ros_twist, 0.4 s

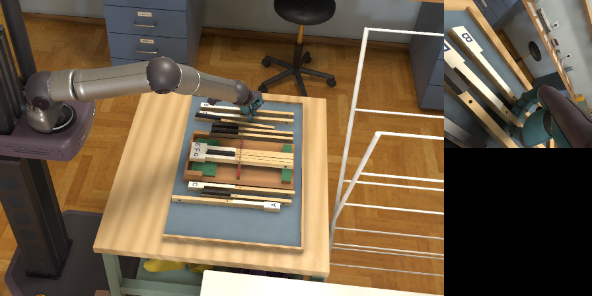R 646 328 34, 32 0 -95, -2 100 0, 16, tips 15 31 124, 24 63 125, 6 62 125, -10 40 66, -22 39 60. Base. Camera 685 -1218 1456, -6 69 -72, 99 11 2

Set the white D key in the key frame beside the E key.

twist: {linear: {x: 0.001, y: 0.000, z: -0.011}, angular: {x: 0.00, y: 0.00, z: 0.00}}
gripper: {position: 0.016}
thumb: {thumb_x: 0.000, thumb_y: 0.000, thumb_z: 0.000}
index: {index_x: 0.000, index_y: 0.000, index_z: 0.000}
middle: {middle_x: 0.000, middle_y: 0.000, middle_z: 0.000}
ring: {ring_x: 0.000, ring_y: 0.000, ring_z: 0.000}
little: {little_x: 0.000, little_y: 0.000, little_z: 0.000}
cmd_vel: {linear: {x: 0.000, y: 0.000}, angular: {z: 0.000}}
